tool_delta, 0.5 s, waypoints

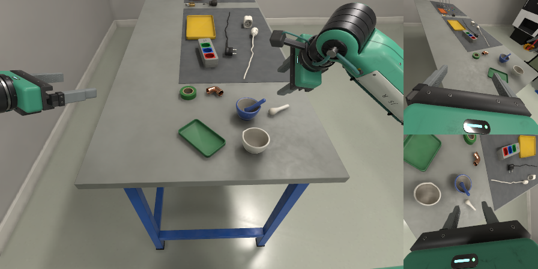R 213 347 493, -15 83 53, 7 -53 85, 53. L -291 307 418, 50 43 75, 84 -4 -54, 110. Camera 1390, 0 75 66, 100 0 0

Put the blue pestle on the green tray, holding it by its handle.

R511494579505477440491 L500500500500500500500
